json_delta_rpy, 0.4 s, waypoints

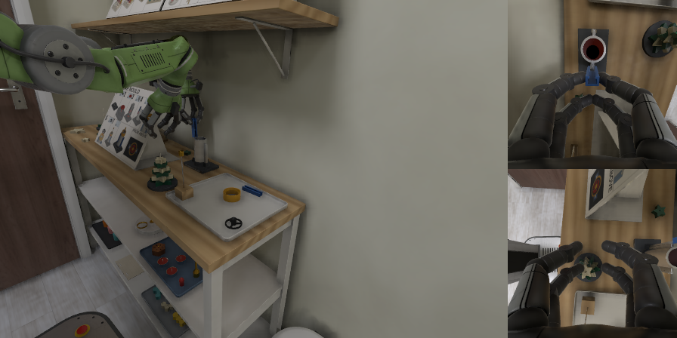R 452 17 182, -1 50 -86, 100 0 0, 25, tips 18 -20 147, 18 20 147, -18 21 147, -18 -20 146. L 631 74 174, -1 -19 -98, -100 4 0, 11, tips 18 13 146, 18 -14 146, -18 -4 146, -18 6 145. Base. Camera 19 -691 403, 74 54 -40, 61 -79 7

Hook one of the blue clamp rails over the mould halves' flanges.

{"right": {"position": {"x": -0.2, "y": 0.0, "z": 0.2}, "grip": 0.20, "thumb": {"thumb_x": 0.0, "thumb_y": 0.8, "thumb_z": 0.0}, "index": {"index_x": 0.0, "index_y": 0.7, "index_z": 0.3}, "middle": {"middle_x": 0.0, "middle_y": -0.1, "middle_z": -0.1}, "ring": {"ring_x": 0.0, "ring_y": -0.1, "ring_z": -0.1}}, "left": {"position": {"x": -1.0, "y": -0.2, "z": -8.3}, "grip": 0.00, "thumb": {"thumb_x": 0.0, "thumb_y": -22.1, "thumb_z": -11.5}, "index": {"index_x": 0.0, "index_y": 31.4, "index_z": -17.5}, "middle": {"middle_x": 0.0, "middle_y": 28.9, "middle_z": -19.0}, "ring": {"ring_x": 0.0, "ring_y": -28.0, "ring_z": -18.0}}, "base": {"forward": 0.1, "left": 0.0, "turn_left": 0.0}}
